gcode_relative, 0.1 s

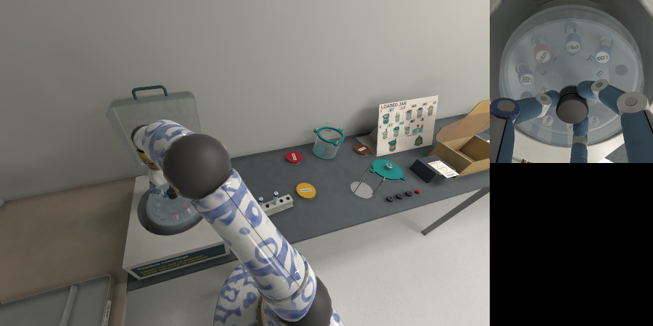R 499 266 189, 0 -1 -100, 11 -99 1, 31, tips 0 -23 146, 26 1 146, -10 19 145. Base. Camera 17 129 770, 68 -20 -71, -28 -96 0

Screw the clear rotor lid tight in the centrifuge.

G91 G1 X0.0 Y0.0 Z0.0 A0.0 B0.0 C0.0 S31.9
M100 (thumb) 0.0 -1.2 -0.2
M100 (index) 1.8 1.0 -0.6
M100 (middle) -1.3 0.2 -0.1
